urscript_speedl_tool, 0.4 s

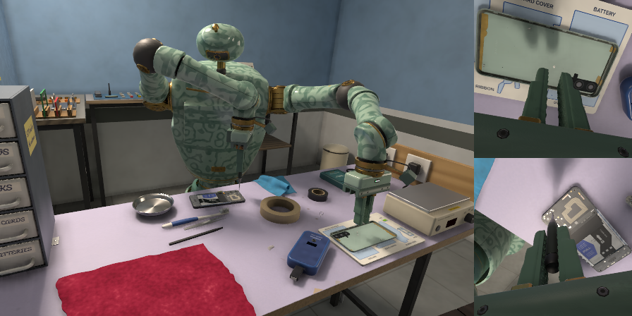R 26 322 813, -1 100 -1, -19 -1 -98, 11. L 327 366 615, 2 100 -8, -88 -2 -47, 12. Base. Camera 419, 2 34 94, 100 -5 0

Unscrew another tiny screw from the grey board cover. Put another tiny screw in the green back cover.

speedl(in_tool([0.003, 0.001, 0.014, 0.00, 0.00, 0.00]), a=5) # right
rq_move(255) # right
speedl(in_tool([0.000, 0.000, 0.000, 0.00, 0.00, 0.00]), a=5) # left
rq_move(227) # left
set_base([0.000, 0.000, 0.000])
